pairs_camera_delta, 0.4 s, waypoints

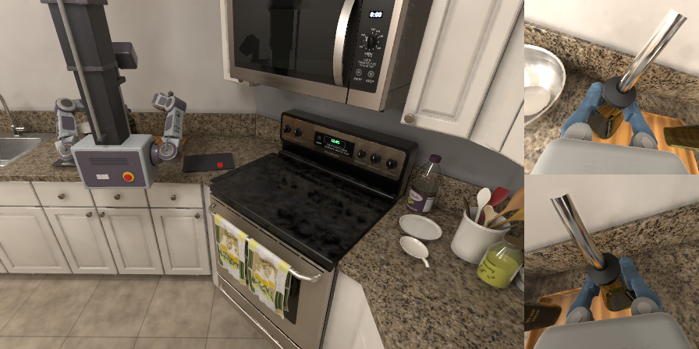R -574 -415 1809, 0 -8 100, 100 2 0, 23. L -867 -407 1801, -6 -8 99, 100 -1 6, 24. Base. Camera 794, 1 -87 -50

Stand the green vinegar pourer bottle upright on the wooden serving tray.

R: position x=+0 y=+1 z=+1 rotation rx=+0.1 ry=+0.0 rz=+0.0 grip=+27 | L: position x=+0 y=+0 z=+1 rotation rx=+0.0 ry=+0.0 rz=+0.1 grip=+26 | base forward=+0 left=+0 turn_left=+0.0
